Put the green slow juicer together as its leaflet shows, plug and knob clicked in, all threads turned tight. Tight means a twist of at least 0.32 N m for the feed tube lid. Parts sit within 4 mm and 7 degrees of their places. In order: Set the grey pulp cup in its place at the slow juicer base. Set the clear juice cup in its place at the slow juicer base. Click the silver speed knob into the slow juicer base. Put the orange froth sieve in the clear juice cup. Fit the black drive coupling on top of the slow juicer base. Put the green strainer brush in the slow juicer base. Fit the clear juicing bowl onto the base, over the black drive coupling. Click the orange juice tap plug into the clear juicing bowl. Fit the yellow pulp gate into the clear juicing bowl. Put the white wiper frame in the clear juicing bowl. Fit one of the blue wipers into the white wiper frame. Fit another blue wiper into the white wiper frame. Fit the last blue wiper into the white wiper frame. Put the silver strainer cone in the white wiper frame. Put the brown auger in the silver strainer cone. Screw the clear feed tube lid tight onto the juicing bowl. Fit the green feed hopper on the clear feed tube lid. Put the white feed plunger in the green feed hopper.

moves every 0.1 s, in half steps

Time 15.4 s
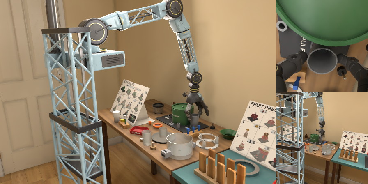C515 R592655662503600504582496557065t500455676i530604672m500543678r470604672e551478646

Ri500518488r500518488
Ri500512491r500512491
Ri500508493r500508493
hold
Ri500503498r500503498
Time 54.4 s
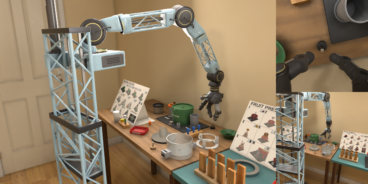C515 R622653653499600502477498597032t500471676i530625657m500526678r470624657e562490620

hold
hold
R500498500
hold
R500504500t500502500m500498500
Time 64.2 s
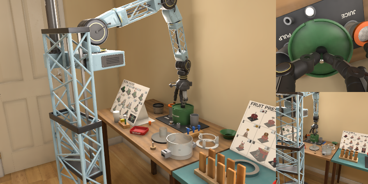C515 R577638689500600504486496599003t500485674i530596676m500511677r470595676e543464652

R498508500
R498506500
R498504500
hold
hold
R500500500
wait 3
Rt500518492m500471485
Rt500505498m500491497
Rt500499500m500500501
Rm500501500
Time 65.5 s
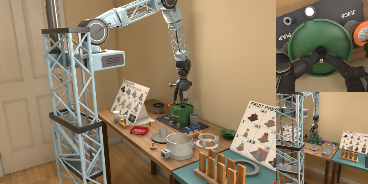C515 R577638690500600504486496599007t500482675i530596676m500512678r470595676e543464652

Rt500500499
Rt500500499m500500499
Rt500497499m500502499
Rt500493500i500511494m500509499r500511494
Rt500491501i500517490m500511500r500520489
Rt500494501i500521487m500508500r500520488
Rt500498501i500516489m500503501r500515490
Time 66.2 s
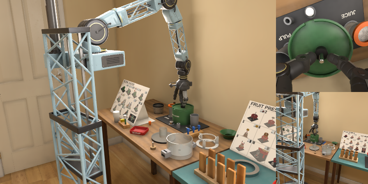C515 R577638689500600504486496599024t500475675i530610668m500522677r470611667e543464652

Rt500501501i500513490r500512491
Ri500508493
Ri500506495m500499500r500507495
hold
Rt500499500m500501500
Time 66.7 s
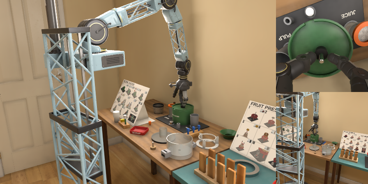C515 R577638689500600504486496599023t500476676i530625657m500522678r470625657e543464652

R500488500t500496500m500504500
R498470500t500492500m500508500r500501499
R480446496500498500500t500490500m500510500
R452428493500496500500
R418422491500494500500r500502498
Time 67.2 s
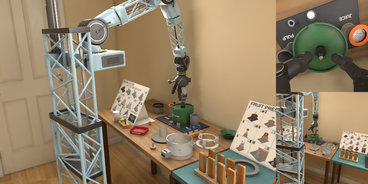C515 R573629689500600505485496599041t500467676i530625657m500531678r470623658e540455651

R397424487500490500500t500498500
R384428487500486502500
R381430484500484502500
R379432484500484502500
R379432484500484502500
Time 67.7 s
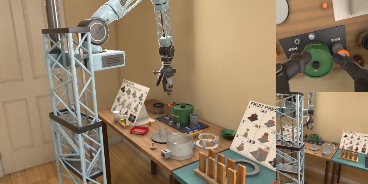C515 R545611685500600505474495596044t500465676i530625657m500533678r470623659e524432652

R379438486500482502500
R375450485498480502500
R373482485498480502500
R373520485500480502500
R379556484499480504500
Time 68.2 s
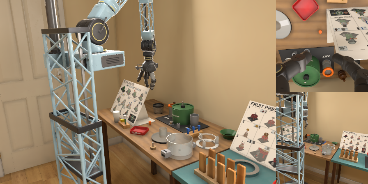C515 R514603682499600505459495591044t500465676i530625657m500533678r470623659e506420658

R387576485500482502500
R393586486500486502500
R395590487500486500500
R401590486500488500500
R403590486500488500500e445602602
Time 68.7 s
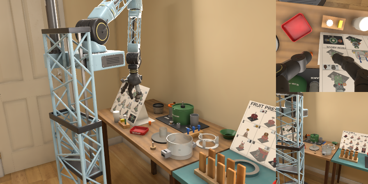C515 R487624678497600505447494585044t500465676i530625657m500533678r470623659e494440685

R411582488500492500500e450598586
R425570490500494500500e451588570
R450556493502496500500e464570550
R476546496e484556532
R494530497e499534516
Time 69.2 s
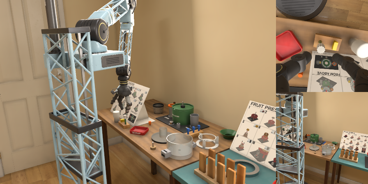C515 R471641676497600505443494582044t500465676i530625657m500533678r470623659e484460701

Re503514505
hold
hold
hold
R502514502t500502500m500498500r500502498
